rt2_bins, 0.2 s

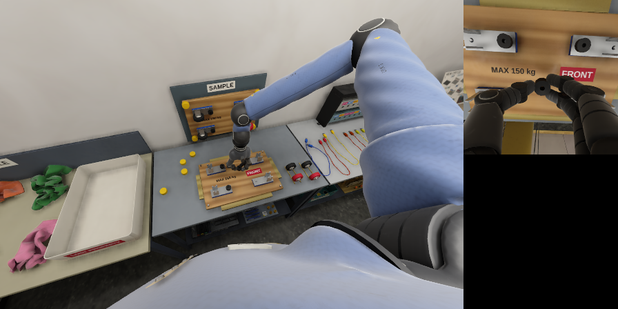R 587 -162 118, 2 0 -100, 4 -100 0, 17, tips 0 -20 176, 15 19 178, -15 19 178. Camera 131 -21 856, 60 -13 -79, -22 -98 0

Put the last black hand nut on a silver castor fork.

0 107 97 123 128 130 184 251 128 128 128 128 128 128 128 128 128
